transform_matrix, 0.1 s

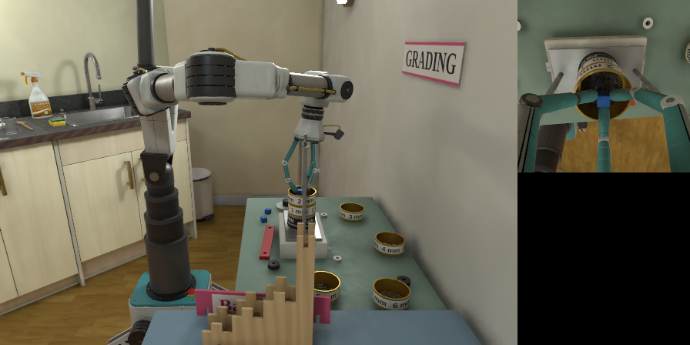R 479 -291 165, -14 -8 -99, -54 -83 15, 16, tips 0 -15 198, 13 8 198, -11 7 198. Base. Camera 356 -1303 569, 0 95 -33, 100 -1 -2
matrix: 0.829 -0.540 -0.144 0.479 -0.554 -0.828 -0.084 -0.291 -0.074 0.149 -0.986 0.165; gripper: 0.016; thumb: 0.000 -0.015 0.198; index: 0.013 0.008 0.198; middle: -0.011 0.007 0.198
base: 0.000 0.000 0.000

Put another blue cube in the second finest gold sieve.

matrix: 0.829 -0.541 -0.142 0.479 -0.554 -0.828 -0.084 -0.291 -0.072 0.148 -0.986 0.154; gripper: 0.002; thumb: 0.000 -0.009 0.197; index: 0.006 0.002 0.196; middle: -0.005 0.003 0.196
